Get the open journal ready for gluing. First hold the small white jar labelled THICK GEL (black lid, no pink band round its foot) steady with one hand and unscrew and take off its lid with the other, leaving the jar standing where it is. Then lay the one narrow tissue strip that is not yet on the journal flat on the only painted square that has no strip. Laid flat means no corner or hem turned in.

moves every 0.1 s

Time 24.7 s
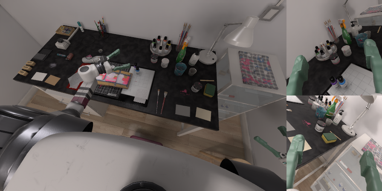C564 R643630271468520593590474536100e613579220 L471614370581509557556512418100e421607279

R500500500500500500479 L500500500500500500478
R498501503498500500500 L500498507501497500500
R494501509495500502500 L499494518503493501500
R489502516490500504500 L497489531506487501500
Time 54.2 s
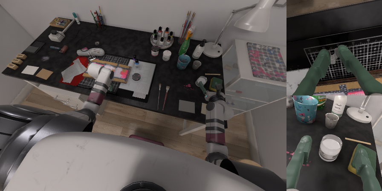C564 R598642346507532594600500493079e567614239 L438663346500600508401499516012e435611281

L499505499499500499494
hold
hold
L500504500500500500500
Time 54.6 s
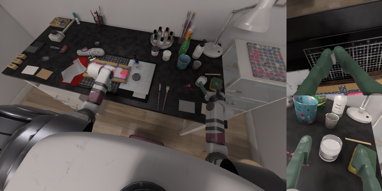C564 R598642346507532594600500493079e567614239 L438663346501600507401500516002e435611281

hold
hold
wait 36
L500503500
L500497500
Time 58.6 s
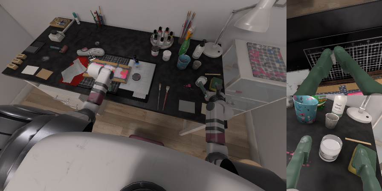C564 R598642346507532594600500493079e567614239 L438663346501600507401500516003e435611281

L500488500
L500482500
L500482500
L500488500
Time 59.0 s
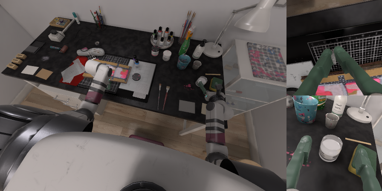C564 R598642345507532594600500493079e567614239 L438656346501600507401499516003e434611281

hold
L500500500
hold
L500500500
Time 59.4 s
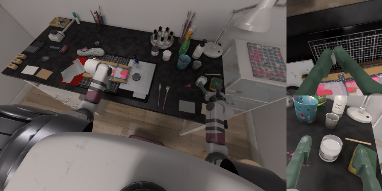C564 R598642345507532594600500493079e567614239 L438656345501600507401500516003e434610281

L503495505
L508490513500500501500
L515492524
L521497534500500502500
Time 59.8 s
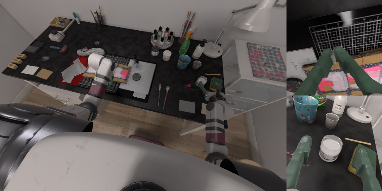C564 R598642346507532594600500493079e567614239 L443653354500600507401499516003e437608287

L523499539501500503500
L523499539
L523499538501500502500
L522499536501500502500
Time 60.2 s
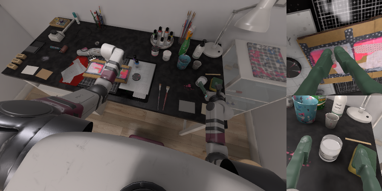C564 R598642345507532594600500493079e567614239 L453653370497600507401495516003e449599303

L517501528501500502500
L512504519
L506508511
L502511504
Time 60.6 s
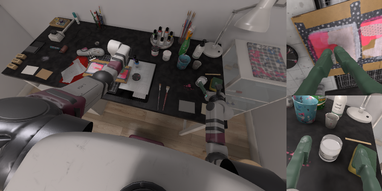C564 R598643345507532594600500493079e566614239 L457655378495600507401494516003e457589313

L500512501
L500511500
L500507500
hold
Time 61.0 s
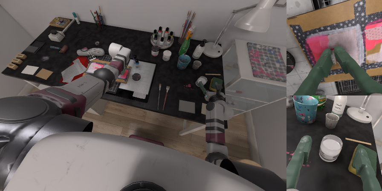C564 R598642345507532594600500493079e567614239 L457659378495600508401494516003e458587315

hold
hold
hold
L500502500
L500504500
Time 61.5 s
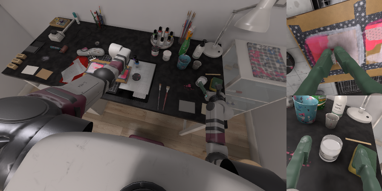C564 R598642345507532594600500493079e567614239 L457660378495600508401494516003e459587315

L500505500
L500507500
L500508500
L500508499500500500539
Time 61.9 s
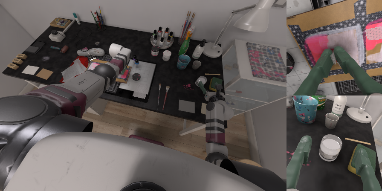C564 R598642346507532595600500493079e567614240 L457660379495599508402493516002e460584318

L500507499
hold
hold
L499507499
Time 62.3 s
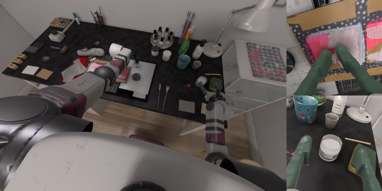C564 R598642346507532595600500493079e566614240 L457660379495599509402493516013e459585317

hold
hold
hold
L498509498
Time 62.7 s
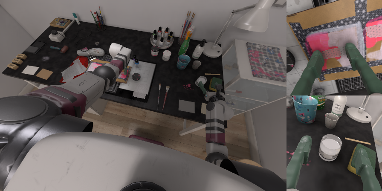C564 R598642346507532595600500493079e566614240 L457659380495599509402493516041e459585317

L498508498
L498505498
hold
L498506498
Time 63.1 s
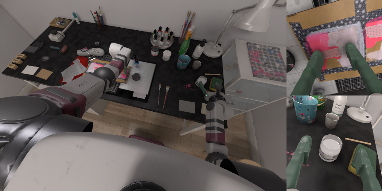C564 R598642346507532594600500493079e566614239 L457659379495599509402493516041e459586316

L498507498
hold
L498507498
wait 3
L498508498
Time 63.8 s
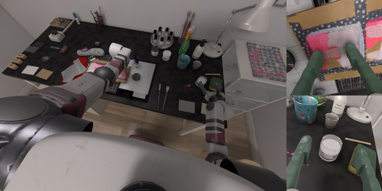C564 R598642346507532595600500493079e566614240 L457659379495599509402493516041e459586316

hold
hold
L498507498
hold
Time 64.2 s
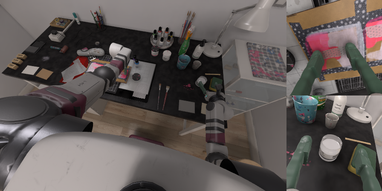C564 R598642346507532595600500493079e566614240 L457659379495599509402493516041e459586317

hold
hold
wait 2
L499498500
L498494498499499500539
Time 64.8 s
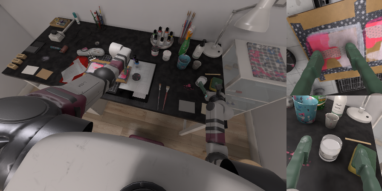C564 R598642345507532594600500493079e567614239 L457658379495600508401493516041e459586315

L498490498
L498485495501500500500
L497480488503500499500
L495477481505500498500
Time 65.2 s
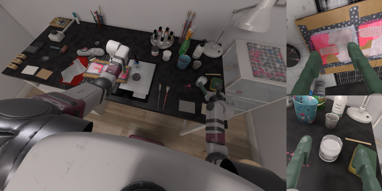C564 R598642345507532594600500493079e567614239 L456651375495599512401494515053e454594309

L493474476507500498500
L492470471508500497500
L493473473507500498500
L494480480505500499500
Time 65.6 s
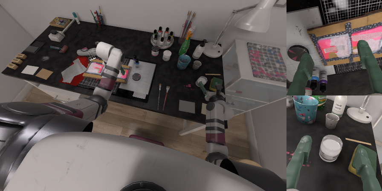C564 R598642346507532594600500493079e567614239 L453639364498597524401495515080e448606295

L497490489502500499500
hold
L500500500
L500500500
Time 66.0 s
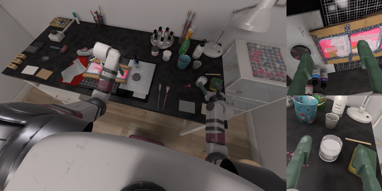C564 R598642345507532594600500493079e567614239 L453637362499597525401495514080e447607292

hold
hold
hold
hold
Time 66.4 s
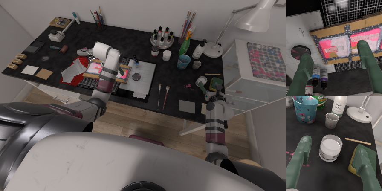C564 R598642345507532594600500493079e567614239 L453637362499597525401495514080e447607292

hold
hold
L500500500
hold
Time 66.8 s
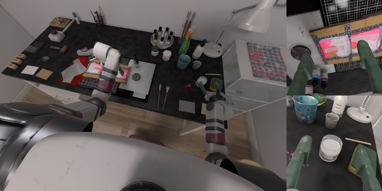C564 R598642345507532594600500493079e567614239 L453637362499597525401495514080e447607292

hold
hold
hold
hold
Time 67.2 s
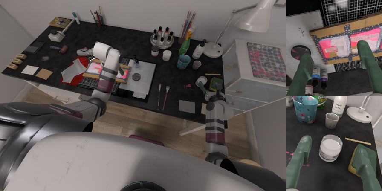C564 R598642345507532594600500493079e567614239 L453637362499597525401495514080e447607292

done
